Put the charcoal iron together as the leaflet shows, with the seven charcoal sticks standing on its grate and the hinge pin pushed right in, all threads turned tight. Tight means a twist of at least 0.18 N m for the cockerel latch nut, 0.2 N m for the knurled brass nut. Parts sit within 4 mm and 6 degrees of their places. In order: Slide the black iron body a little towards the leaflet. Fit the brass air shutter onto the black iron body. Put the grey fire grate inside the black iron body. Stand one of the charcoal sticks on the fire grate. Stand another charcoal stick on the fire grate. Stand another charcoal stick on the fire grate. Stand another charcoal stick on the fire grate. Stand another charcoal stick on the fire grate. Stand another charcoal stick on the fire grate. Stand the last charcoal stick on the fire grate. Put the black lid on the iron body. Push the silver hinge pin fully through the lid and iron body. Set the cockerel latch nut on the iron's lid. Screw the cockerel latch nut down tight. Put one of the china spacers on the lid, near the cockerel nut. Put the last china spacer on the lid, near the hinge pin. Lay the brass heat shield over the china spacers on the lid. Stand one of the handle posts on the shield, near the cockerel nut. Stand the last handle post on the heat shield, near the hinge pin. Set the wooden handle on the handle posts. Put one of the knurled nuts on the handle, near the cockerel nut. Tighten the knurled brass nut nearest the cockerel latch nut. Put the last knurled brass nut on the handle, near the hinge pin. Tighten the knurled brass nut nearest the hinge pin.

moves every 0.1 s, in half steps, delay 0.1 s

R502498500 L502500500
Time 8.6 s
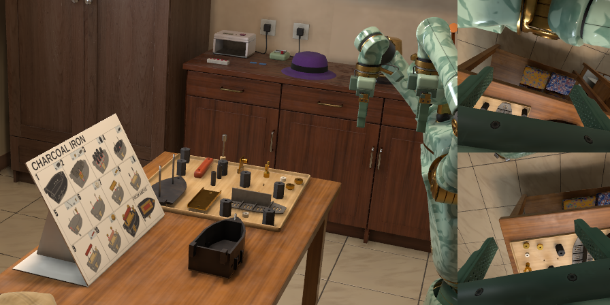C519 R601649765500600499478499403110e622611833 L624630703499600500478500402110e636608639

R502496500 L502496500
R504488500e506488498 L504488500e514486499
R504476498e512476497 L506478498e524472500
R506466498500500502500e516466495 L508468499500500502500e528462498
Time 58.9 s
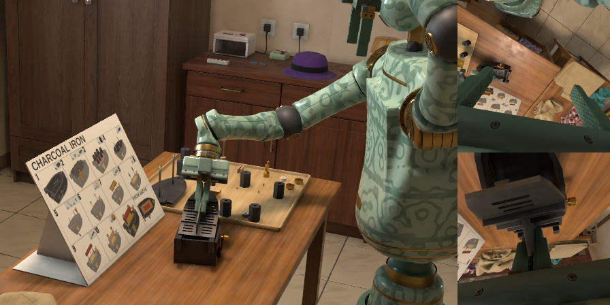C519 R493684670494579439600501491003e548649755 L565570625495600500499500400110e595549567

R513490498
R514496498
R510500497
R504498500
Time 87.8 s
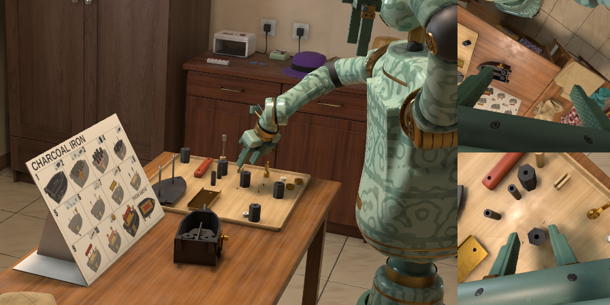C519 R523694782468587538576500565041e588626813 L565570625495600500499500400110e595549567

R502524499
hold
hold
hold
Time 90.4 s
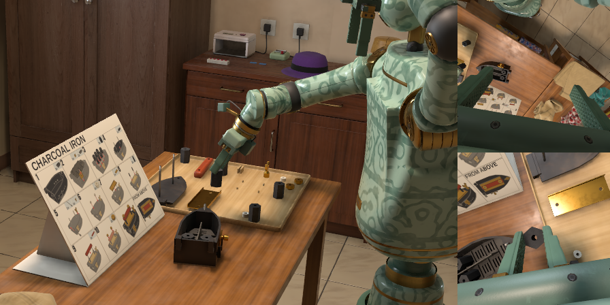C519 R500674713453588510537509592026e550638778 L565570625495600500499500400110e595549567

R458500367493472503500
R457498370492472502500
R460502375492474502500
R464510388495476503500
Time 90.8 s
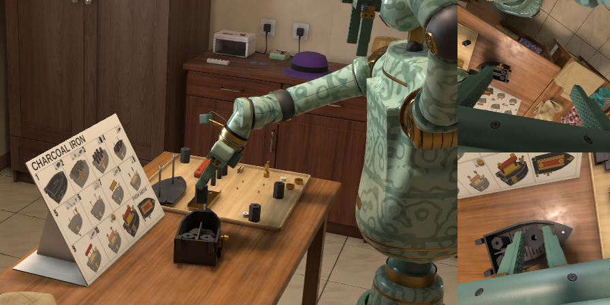C519 R491674685452588498519513597026e542639757 L565570625495600500499500400110e595549567

R476524427495484504500
R489534468
R497528495
R499510503498498501500
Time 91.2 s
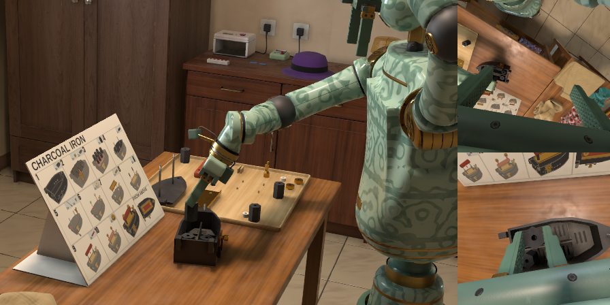C519 R487680671451587492510515598026e541639743 L565570625495600500499500400110e595549567

hold
hold
R501516502
R502534504
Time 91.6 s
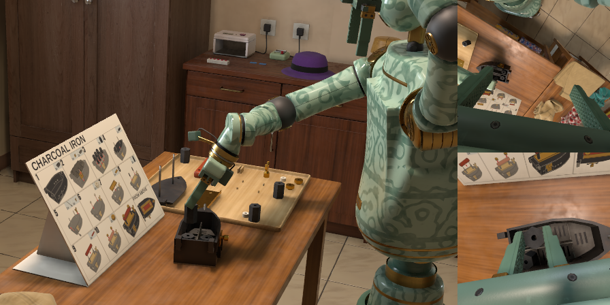C519 R487680672451587491509516598026e541640744 L565570625495600500499500400110e595549567

R503544501
R503544501
R501542502
R501536502
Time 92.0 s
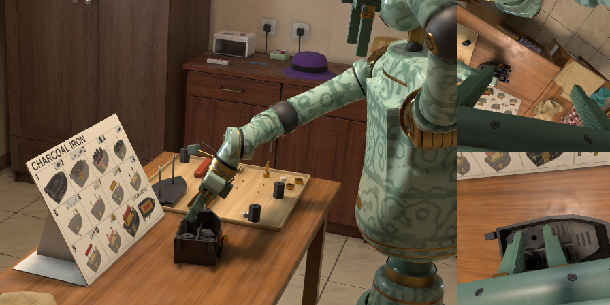C519 R487690672451587491509515598026e543644744 L565570625495600500499500400110e595549567

R500528500
R500520500
hold
hold
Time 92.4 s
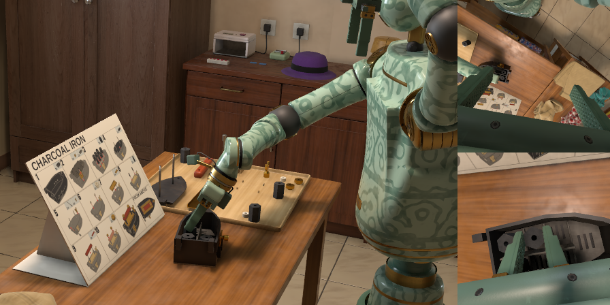C519 R487695672451587491509515598026e544646743 L565570625495600500499500400110e595549567

R500500500500502500513
hold
hold
hold
R503494501
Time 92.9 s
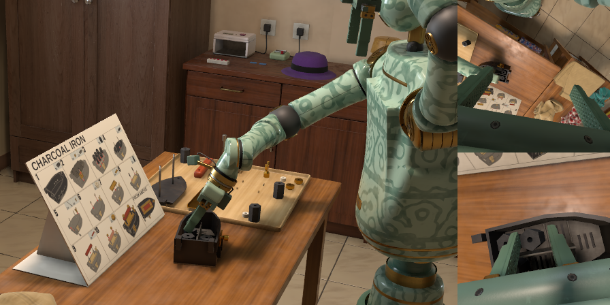C519 R487695672451587491510515598039e544646743 L565570625495600500499500400110e595549567

R501474502
R502452508502502499500
R506438541502510499500
R511440579502518499503
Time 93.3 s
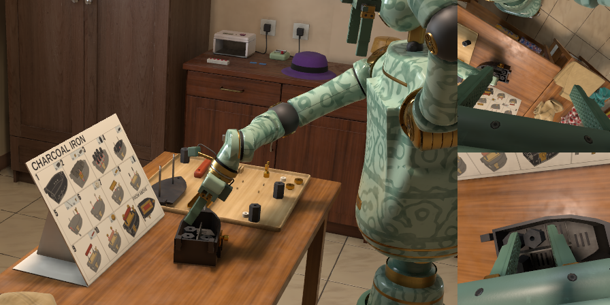C519 R487689673451587492511515598039e543644744 L565570625495600500499500400110e595549567

R515464610504526498500
R518492631505532497500
R520508639505536497500
R518510640505536497500
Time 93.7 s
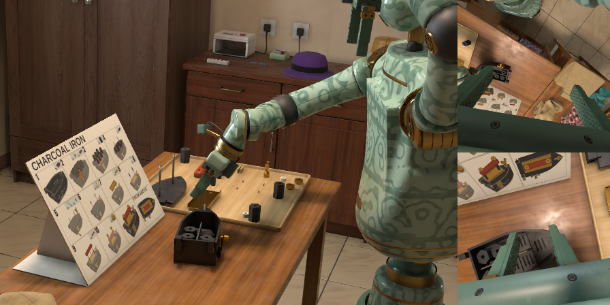C519 R490683698451587504530513594042e545643760 L565570625495600500499500400110e595549567

R520510639505536497500
R520510639505534497500
R522512638505534497500
R520510639505536497500
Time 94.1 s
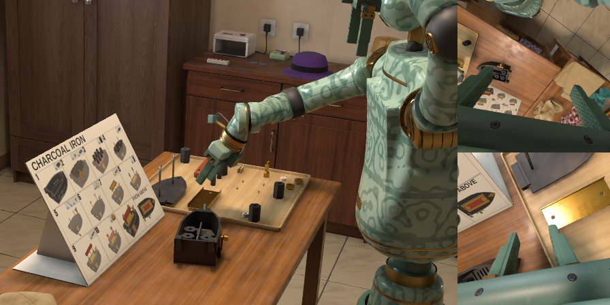C519 R494685727455587518553510584042e553642778 L565570625495600500499500400110e595549567

R522510638505536497500
R522508638503534496500
R522508638503534496500
R522508638505536496500
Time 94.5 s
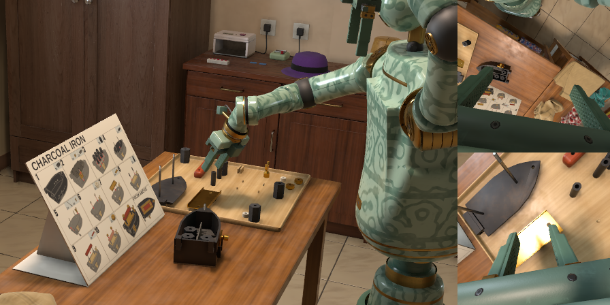C519 R498687756463587531573507568042e563638794 L565570625495600500499500400110e595549567

R523508635505534496500
R522508634503534496500
R521506632504532498500
R520506621504530498500
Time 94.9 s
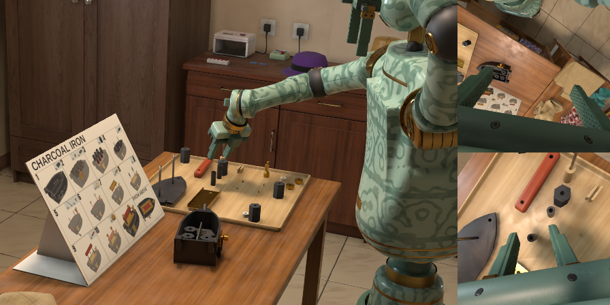C519 R503689785474587541588503548042e574632805 L565570625495600500499500400110e595549567

R517504592504524498500
R511500559502516499500
R505500529
R503500510
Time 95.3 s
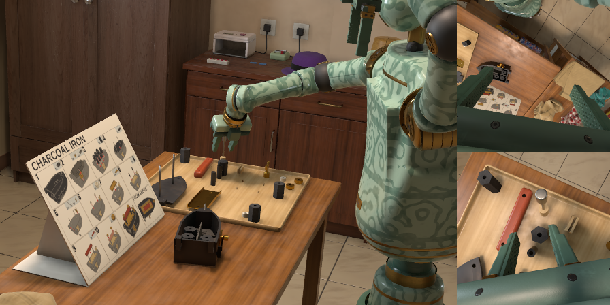C519 R506690803482587546594501534042e580629809 L565570625495600500499500400110e595549567

hold
hold
R502512499499502498500
R504526498499504498500
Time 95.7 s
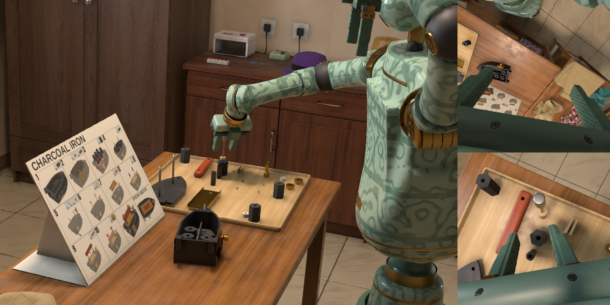C519 R506690803482587546594501534042e580628810 L565570625495600500499500400110e595549567

R504534498500504500500
R502534499498504501500
R501532497
R502526499500500500500
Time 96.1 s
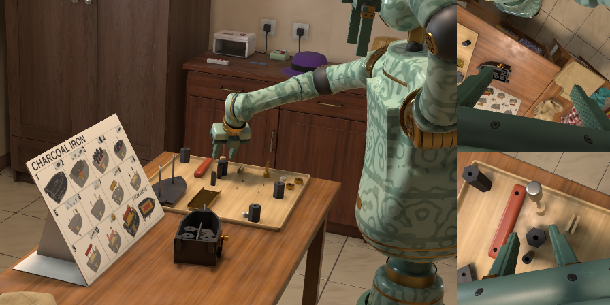C519 R506697803484588546595501531042e579631808 L565570625495600500499500400110e595549567

R500514500
hold
hold
R502498499500500500480
